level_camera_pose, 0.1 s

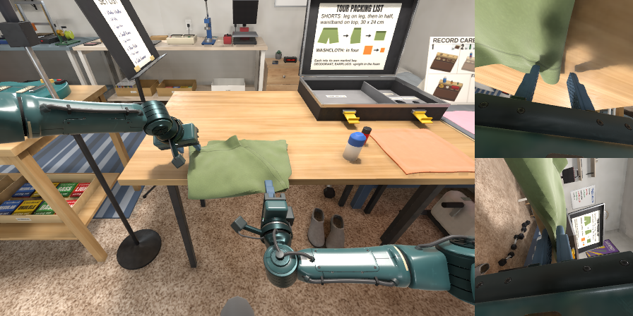R 84 407 394, 0 1 100, 1 -100 1, 9. L -151 376 533, 14 80 59, -98 18 0, 45. Base. Head 0 38. Camera 1188, 0 62 79, 100 0 0
R521602348500501600501400501009 L462594383514580559402518500045 B500500500 E500500

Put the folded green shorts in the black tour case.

R521602348500501600501400501005 L462595383
